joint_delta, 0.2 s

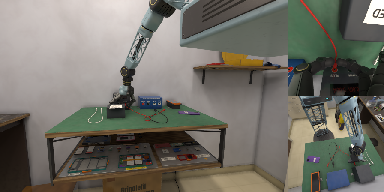R joints -7 70 9 73 -30 22 -43, 927 167 870, 31 0 -95, 20 98 7, 4, tips 0 -16 158, 30 125 156, 0 11 160, -30 119 162. Torso joints 696. Camera -81 423 1076, 92 -38 -12, -38 -92 1

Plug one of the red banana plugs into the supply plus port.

R504506505486501507493496t500510494i500500500m500485492r500505496
